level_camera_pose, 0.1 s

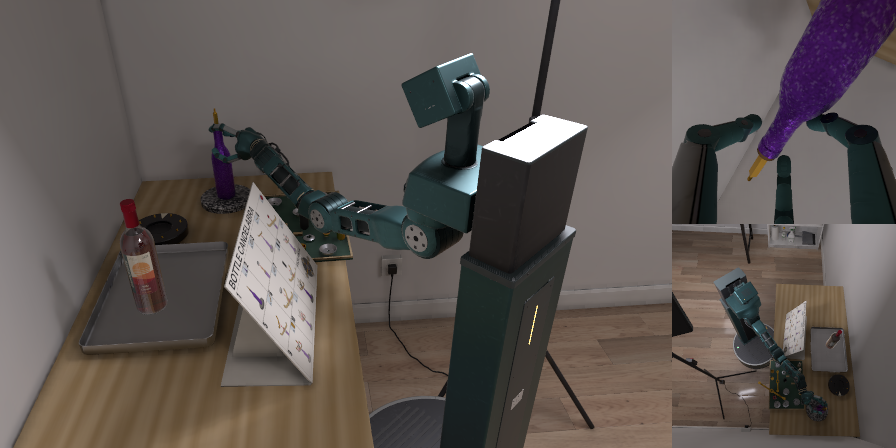R -376 673 1620, -88 1 47, -47 0 -88, 61, tips 0 -39 153, 34 19 152, -34 19 153. Base. Camera 901, -1 52 85, 100 2 0
R406668655412501547453500412061t500500500i500500500m500500500 B500500500

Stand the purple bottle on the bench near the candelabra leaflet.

R406668655412501547453500412062
